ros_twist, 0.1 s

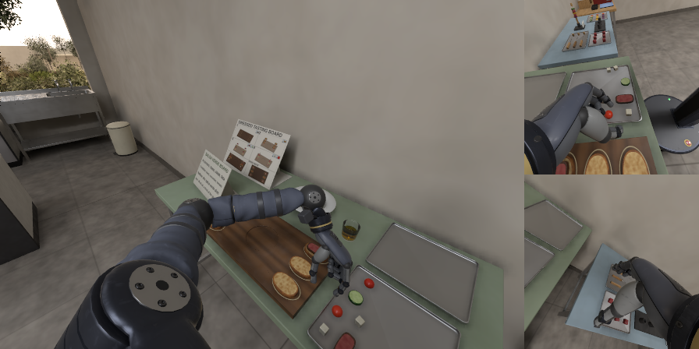R 501 -261 313, 0 0 -100, 100 0 0, 96, tips 15 -12 123, 21 106 124, 4 106 125, -13 107 122, -28 104 102. L 427 208 112, -44 -10 -89, -33 94 5, 27, tips 15 -18 124, 15 -76 125, 6 -44 74, -10 -40 66, -22 -39 59. Base. Camera 107 70 618, 54 67 -51, 78 -63 0

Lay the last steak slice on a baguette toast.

right_twist: {linear: {x: 0.000, y: 0.000, z: 0.000}, angular: {x: 0.00, y: 0.00, z: 0.00}}
right_gripper: {position: 0.096}
right_thumb: {thumb_x: 0.000, thumb_y: 0.000, thumb_z: 0.000}
right_index: {index_x: 0.000, index_y: 0.000, index_z: 0.000}
right_middle: {middle_x: 0.000, middle_y: 0.000, middle_z: 0.000}
right_ring: {ring_x: 0.000, ring_y: 0.000, ring_z: 0.000}
right_little: {little_x: 0.000, little_y: 0.000, little_z: 0.000}
left_twist: {linear: {x: -0.047, y: -0.171, z: 0.064}, angular: {x: -0.11, y: -0.13, z: -0.56}}
left_gripper: {position: 0.027}
left_thumb: {thumb_x: 0.000, thumb_y: 0.000, thumb_z: 0.000}
left_index: {index_x: 0.000, index_y: 0.000, index_z: 0.000}
left_middle: {middle_x: 0.000, middle_y: 0.000, middle_z: 0.000}
left_ring: {ring_x: 0.000, ring_y: 0.000, ring_z: 0.000}
left_little: {little_x: 0.000, little_y: 0.000, little_z: 0.000}
cmd_vel: {linear: {x: 0.000, y: 0.000}, angular: {z: 0.00}}
